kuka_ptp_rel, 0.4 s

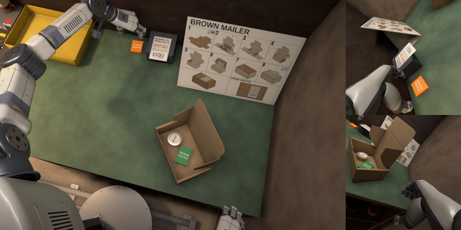R joints 15 46 -33 124 38 -58 14, 477 -150 1003, 14 10 -98, 80 57 18, 60, tips 15 9 124, 21 84 125, 4 84 125, -13 85 122, -28 87 109. L joints 12 63 -1 58 91 -59 -75, 499 661 969, 13 20 -97, -84 55 0, 63, tips 15 -8 125, 24 -86 126, 6 -86 126, -10 -40 66, -22 -39 59. Torso joints 842. Base. Camera 357 -27 1871, 15 29 -94, 90 -43 1

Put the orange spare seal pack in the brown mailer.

R: PTP_REL {A1 -0.10, A2 0.09, A3 0.06, A4 0.10, A5 0.00, A6 0.06, A7 0.03}
R: GRIP(60.2)
L: PTP_REL {A1 -0.30, A2 -1.86, A3 0.10, A4 -2.17, A5 -0.05, A6 1.16, A7 -2.71}
L: GRIP(96.0)
L: SET_thumb({thumb_x 0.0, thumb_y 10.5, thumb_z -1.0})
L: SET_index({index_x 0.0, index_y -9.7, index_z -1.0})
L: SET_middle({middle_x 0.0, middle_y -10.7, middle_z 0.0})
